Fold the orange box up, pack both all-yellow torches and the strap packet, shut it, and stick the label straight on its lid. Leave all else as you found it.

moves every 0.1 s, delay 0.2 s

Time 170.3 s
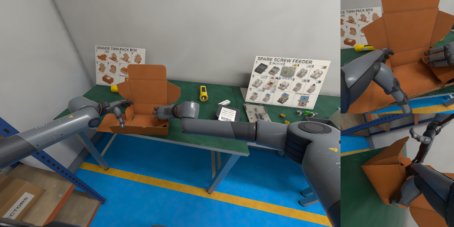C542 R495623382494574567400493499053t517512624i527581625m506582625r484582621e589564299 L446616371553585502501501400096t517537606i532370607m506369608r480370604e381566265 E509543

L501506497497501500500
L500505497497501500500
L500505497
L500504498498500500500m500501500
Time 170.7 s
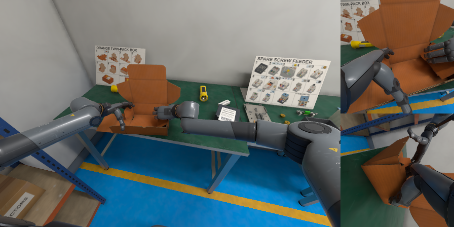C542 R495623382494574567400493499053t517512624i527581625m506582625r484582621e589564299 L447618371553585498499498400096t517537606i532370607m506368607r479369603e381566266 E509543

hold
Lr500502502
Ri500499500 L500503500
Lt500495504i499506505m500506505r501506506
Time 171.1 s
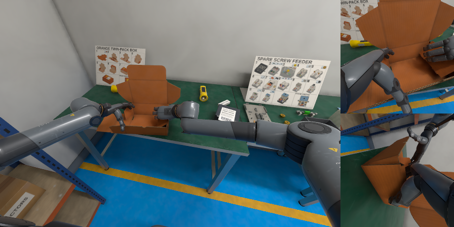C542 R495623382494574567400493499053t517512624i527581625m506582625r484582621e589564299 L447618370553585497499497400096t517537606i532370607m506368607r479368603e381566266 E509543

Rt500502499 L499503500
L499502500t500495503
L499503500497500500500t500497503i500503502m500505504r501506504
Rt500501500 L499503501t500498502i500502502m500501501r501509506
Lt500493504i500505503m500503501r501509506
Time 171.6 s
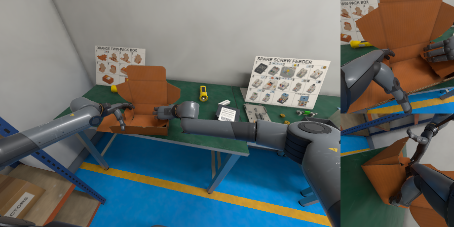C542 R495623382494574567400493499052t517512623i527581625m506582625r484582621e589564299 L447618370553585497499498400096t517532610i531376611m506373611r480371607e381566266 E509543

L499504500497499499500t500487507i500509505m500505502r501509506
L499504500t500487507i500509504
R500501500 L498504500t500493504i500505502
Ri500500501 L498504501496499499500t499500500i500499500m500499500r501507504
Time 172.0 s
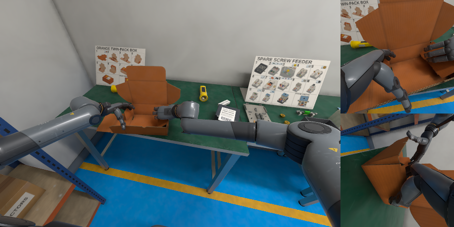C542 R495623382494574567400493499053t517512623i527581625m506582625r484582621e589564299 L446617371553585497499497400096t517524615i530383616m506378613r480375610e381566267 E509543

Lt499505498i501496499m500497500
Lm500497500
L499505501t500502500i500499500m500498500r501507504
Ri500500499 L499505501498499499500t500499501i500501500m500500501
